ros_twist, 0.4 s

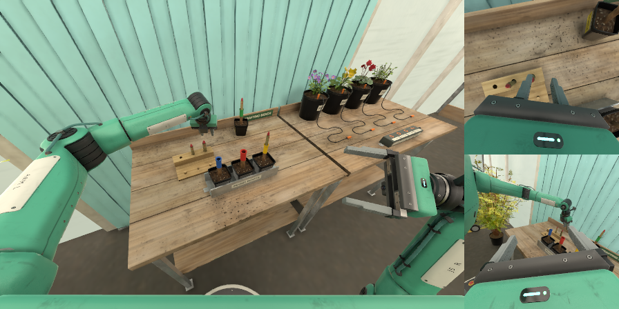R 358 -258 352, 34 94 -7, 88 -30 37, 110. L 772 121 161, 42 0 -91, 0 -100 0, 39. Camera 138 -1 623, 72 0 -69, 0 -100 0

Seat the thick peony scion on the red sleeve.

right_twist: {linear: {x: 0.000, y: 0.001, z: 0.000}, angular: {x: 0.00, y: 0.00, z: 0.00}}
right_gripper: {position: 0.110}
left_twist: {linear: {x: 0.019, y: 0.048, z: -0.061}, angular: {x: 0.00, y: 0.00, z: -0.01}}
left_gripper: {position: 0.039}
